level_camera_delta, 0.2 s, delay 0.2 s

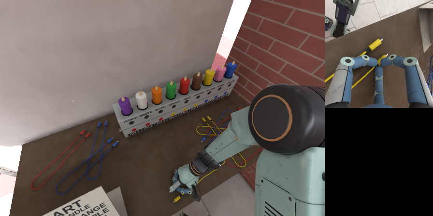R 58 707 96, -50 80 -32, -81 -30 50, 9, tips 0 -12 133, 11 6 133, -11 7 133. Base. Head 30 51. Camera 714, 0 78 63, 100 0 0

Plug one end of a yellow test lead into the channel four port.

R499499500500500500491t500504497i494497496m505496496
